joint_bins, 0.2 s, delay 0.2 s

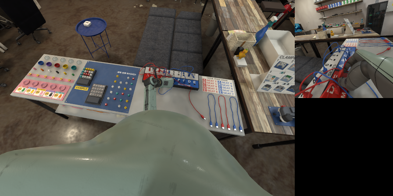R joints -12 14 78 -48 -66 124, 721 -13 63, 67 4 -74, 5 -100 -1, 8, tips 19 37 149, 21 76 150, 8 53 85, -13 49 78. Torso joints 645. Base. Camera 93 14 876, 45 11 -88, 23 -97 0

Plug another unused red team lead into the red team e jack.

129 127 133 129 127 123 19 128 128 128 129 128 128 128 128 130 128 128 128 128 128 128 128
